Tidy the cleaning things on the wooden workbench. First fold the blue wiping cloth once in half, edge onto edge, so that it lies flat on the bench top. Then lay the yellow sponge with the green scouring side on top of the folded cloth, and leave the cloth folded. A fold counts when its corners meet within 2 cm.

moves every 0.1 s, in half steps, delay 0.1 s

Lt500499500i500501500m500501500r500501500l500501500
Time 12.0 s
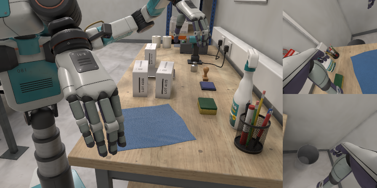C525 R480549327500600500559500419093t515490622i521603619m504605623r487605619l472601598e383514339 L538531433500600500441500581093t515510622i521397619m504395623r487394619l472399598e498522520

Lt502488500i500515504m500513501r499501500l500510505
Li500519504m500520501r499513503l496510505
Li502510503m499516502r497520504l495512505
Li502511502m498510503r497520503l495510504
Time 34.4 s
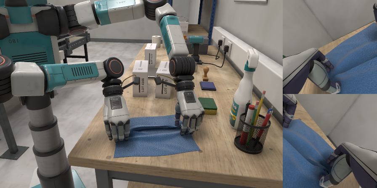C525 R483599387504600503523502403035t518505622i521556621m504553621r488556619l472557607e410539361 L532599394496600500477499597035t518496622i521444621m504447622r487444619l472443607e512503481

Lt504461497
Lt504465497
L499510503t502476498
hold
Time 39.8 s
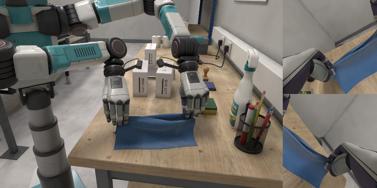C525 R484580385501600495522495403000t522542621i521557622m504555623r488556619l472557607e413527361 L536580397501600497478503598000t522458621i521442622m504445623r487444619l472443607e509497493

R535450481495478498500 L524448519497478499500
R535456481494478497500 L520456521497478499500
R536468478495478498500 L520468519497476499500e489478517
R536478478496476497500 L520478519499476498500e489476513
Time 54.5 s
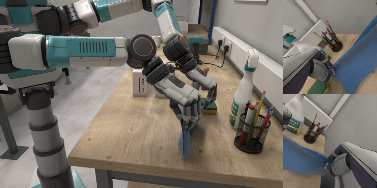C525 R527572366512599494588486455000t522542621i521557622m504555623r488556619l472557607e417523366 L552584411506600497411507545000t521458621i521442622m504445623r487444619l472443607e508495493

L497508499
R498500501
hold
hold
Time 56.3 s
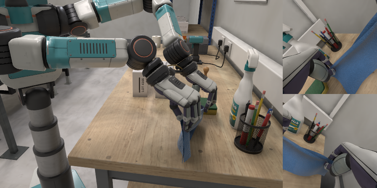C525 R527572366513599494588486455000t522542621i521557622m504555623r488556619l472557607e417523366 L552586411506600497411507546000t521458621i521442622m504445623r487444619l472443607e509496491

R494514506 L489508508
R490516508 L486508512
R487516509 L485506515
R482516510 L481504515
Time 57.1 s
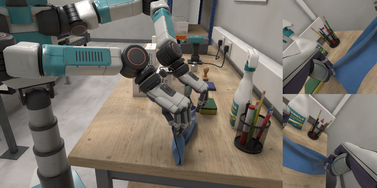C525 R521580370513599494588486455000t522542621i521557622m504555623r488556619l472557607e413527361 L545589416506600497411507545000t521458621i521442622m504445623r487444619l472443607e508500500

R476514515 L477502517
R478514514e487518489 L479500516
R480514513e489524492 L481500515
R482512512e489522492 L482502512
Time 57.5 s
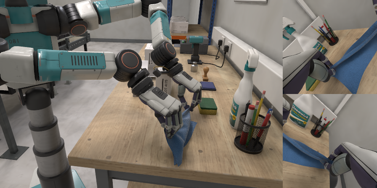C525 R516583373513599494588486455000t522542621i521557622m504555623r488556619l472557607e410530358 L541590420506600497411507545000t521458621i521442622m504445623r487444619l472443607e507503505

R484508509e490520494 L485502510
R489506506 L489502506
R495504503 L495498503
hold
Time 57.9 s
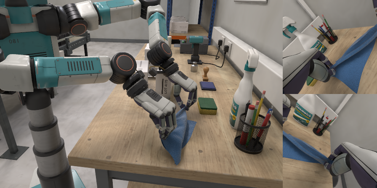C525 R514585375513599494588486455000t522542621i521557622m504555623r488556619l472557607e409533358 L538590421506600497411507545000t521458621i521442622m504445623r487444619l472443607e506505507

R498500501
hold
hold
hold
hold
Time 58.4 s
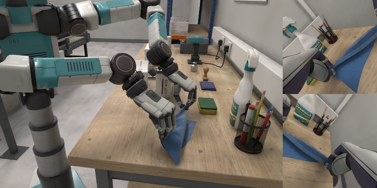C525 R513586375513599494588486455000t522542621i521557622m504555623r488556619l472557607e409533357 L538590422506600497411507545000t521458621i521442622m504445623r487444619l472443607e506505507

L504510495
L510520490
R498498501 L511524487
L511522487
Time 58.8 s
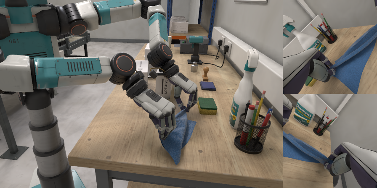C525 R513585375513599494588486455000t522542621i521557622m504555623r488556619l472557607e409533358 L539593421506600497411507545000t521458621i521442622m504445623r487444619l472443607e507503503

L508514489
hold
hold
hold
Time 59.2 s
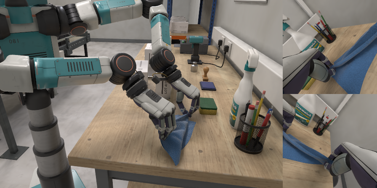C525 R513586375513599494588486455000t522542621i521557622m504555623r488556619l472557607e409533357 L541596419506600497411507545000t521458621i521442622m504445623r487444619l472443607e508503500

hold
hold
Lt498517501
Lt497530501
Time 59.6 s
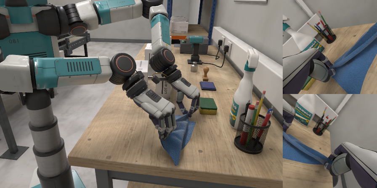C525 R513586374513599494588486455000t522542621i521557622m504555623r488556619l472557607e409533357 L541596418506600497411507546000t521458621i521442622m504445623r487444619l472443607e508503500

Lt497531501
L499500503t498519500
hold
hold
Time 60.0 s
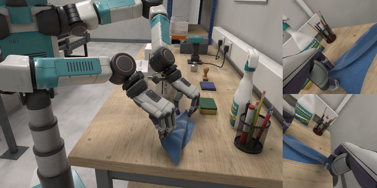C525 R513586375513599494588486455000t522542621i521557622m504555623r488556619l472557607e409533357 L541596419506600497411507545030t518490622i521444621m504445623r487444619l472443607e508503500

L500498500
hold
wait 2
L500480500
L498460501500498500500
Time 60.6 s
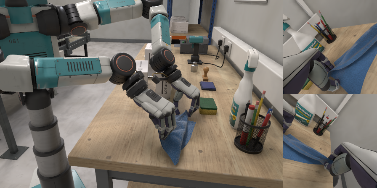C525 R514586375513599494588486455000t522542621i521557622m504555623r488556619l472557607e409533357 L541595419506600497411507545030t518490622i521444621m504445623r487444619l472443607e508503500

L494456501498494501500
L488464500499488503500
L486482496500484504500
L485494494499480507500
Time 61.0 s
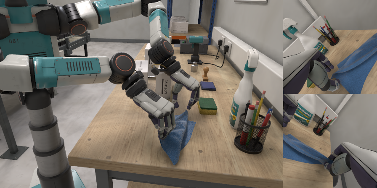C525 R513586375513599494588486455000t522542621i521557622m504555623r488556619l472557607e409533358 L539587418505600496408506538030t518490622i521444621m504445623r487444619l472443607e507500502

L482500496499478507500
L480502497498480505500
L482502496498480505500
L484502495499480507500
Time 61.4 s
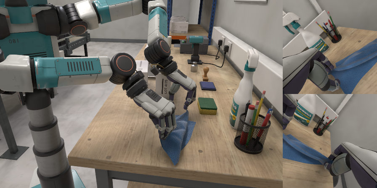C525 R514586375513599494588486455000t522542621i521557622m504555623r488556619l472557607e409533358 L535587417500600496403501523030t518490622i521444621m504445623r487444619l472443607e508498497

L484502495501482506500
L484500495500484504500
L490500499
hold
